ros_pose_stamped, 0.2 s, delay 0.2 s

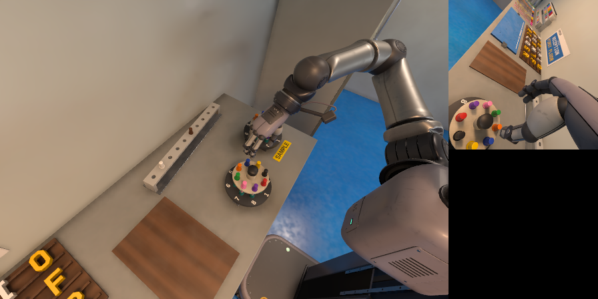R 382 -11 231, 0 0 -100, 37 93 0, 53, tips 12 6 105, 20 72 105, 5 72 106, -8 34 55. Base. Camera 304 323 630, 30 -54 -79, -82 -57 8
pose: {position: {x: 0.3823, y: -0.0113, z: 0.2312}, orientation: {x: -0.191, y: -0.982, z: -0.001, w: 0.002}}
gripper: {position: 0.0531}
thumb: {thumb_x: 0.0123, thumb_y: 0.0062, thumb_z: 0.1047}
index: {index_x: 0.0203, index_y: 0.0722, index_z: 0.1053}
middle: {middle_x: 0.0050, middle_y: 0.0716, middle_z: 0.1056}
ring: {ring_x: -0.0083, ring_y: 0.0340, ring_z: 0.0554}
base: {forward: 0.0000, left: 0.0000, turn_left: 0.000}

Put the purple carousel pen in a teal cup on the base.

pose: {position: {x: 0.3843, y: -0.0125, z: 0.2321}, orientation: {x: -0.201, y: -0.980, z: 0.000, w: 0.002}}
gripper: {position: 0.0528}
index: {index_x: 0.0203, index_y: 0.0724, index_z: 0.1053}
middle: {middle_x: 0.0050, middle_y: 0.0708, middle_z: 0.1055}
ring: {ring_x: -0.0083, ring_y: 0.0341, ring_z: 0.0553}
base: {forward: -0.0001, left: 0.0001, turn_left: 0.000}
